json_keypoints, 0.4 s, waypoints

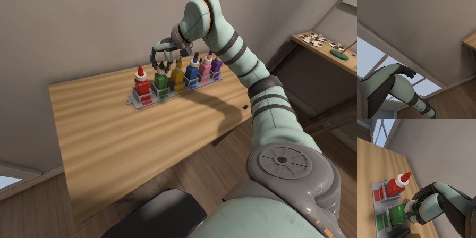R 563 -249 123, 0 0 -100, 83 56 0, 28, tips 13 18 105, 19 57 105, 4 59 105. L 441 388 284, 0 0 -100, -95 -30 0, 81, tips 13 10 103, 18 -89 104, 3 -90 105. Base. Camera 215 -46 406, 38 -41 -83, -53 -83 17
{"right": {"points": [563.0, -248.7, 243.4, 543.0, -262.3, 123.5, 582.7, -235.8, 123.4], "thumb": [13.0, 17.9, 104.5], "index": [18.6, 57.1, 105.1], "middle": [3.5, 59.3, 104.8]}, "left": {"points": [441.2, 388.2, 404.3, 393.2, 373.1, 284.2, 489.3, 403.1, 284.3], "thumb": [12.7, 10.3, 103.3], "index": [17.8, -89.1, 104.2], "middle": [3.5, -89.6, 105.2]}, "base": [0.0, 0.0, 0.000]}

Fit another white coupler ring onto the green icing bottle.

{"right": {"points": [563.2, -248.8, 243.1, 542.6, -262.8, 123.2, 583.4, -235.4, 123.0], "thumb": [12.9, 16.6, 104.6], "index": [18.9, 58.3, 105.2], "middle": [4.0, 60.8, 105.2]}, "left": {"points": [441.3, 387.9, 404.4, 393.4, 372.9, 284.4, 489.5, 402.8, 284.4]}, "base": [0.0, -0.1, 0.000]}
